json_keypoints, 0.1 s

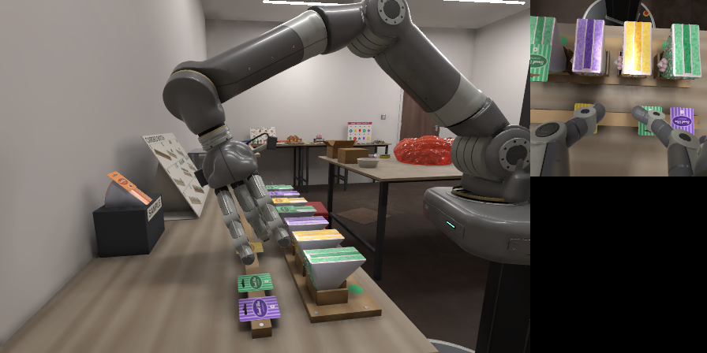R 557 197 877, -39 -13 -91, -30 95 0, 37, tips 0 -31 176, 30 124 157, 0 29 178, -30 125 157. Base. Camera 453 682 1071, 18 -96 -19, -98 -18 -1
{"arm": {"points": [603.7, 212.0, 986.0, 565.2, 169.4, 876.9, 547.8, 224.0, 876.7], "thumb": [0.0, -31.3, 176.1], "index": [30.3, 124.3, 156.9], "middle": [0.0, 29.3, 178.1], "ring": [-30.3, 124.8, 156.6]}, "base": [0.0, 0.0, 0.000]}

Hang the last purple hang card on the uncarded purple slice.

{"arm": {"points": [604.0, 260.6, 975.0, 565.8, 218.5, 865.4, 548.3, 273.4, 865.6], "thumb": [0.0, -31.6, 176.0], "index": [30.3, 124.6, 156.6], "middle": [0.0, 29.4, 178.0], "ring": [-30.3, 124.2, 157.1]}}
